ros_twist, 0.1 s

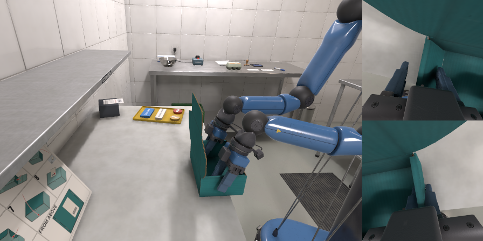R 617 -135 887, 41 0 -91, 0 -100 0, 13. L 616 83 911, 41 8 -91, 4 -100 -7, 57. Base. Camera 808 614 1387, -10 -90 -43, -99 10 3

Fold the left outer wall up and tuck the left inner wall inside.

right_twist: {linear: {x: 0.000, y: 0.000, z: 0.000}, angular: {x: 0.00, y: 0.00, z: 0.00}}
right_gripper: {position: 0.000}
left_twist: {linear: {x: -0.010, y: 0.014, z: -0.092}, angular: {x: 0.35, y: 0.02, z: 0.22}}
left_gripper: {position: 0.055}
cmd_vel: {linear: {x: 0.000, y: 0.000}, angular: {z: 0.00}}
